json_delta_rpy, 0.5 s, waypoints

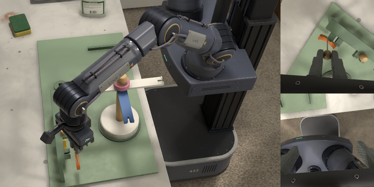R 263 -104 331, 0 0 -100, 0 -100 0, 110. L 553 495 163, 0 0 -100, 52 -85 0, 15. Camera 556 1132 1216, -16 -60 -78, -98 18 7

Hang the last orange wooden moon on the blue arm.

{"right": {"position": {"x": -0.2, "y": 0.0, "z": 0.1}, "rotation": {"roll": 0.0, "pitch": -0.1, "yaw": 0.0}}, "left": {"position": {"x": -126.5, "y": -2.1, "z": 75.2}, "grip": 0.00}}
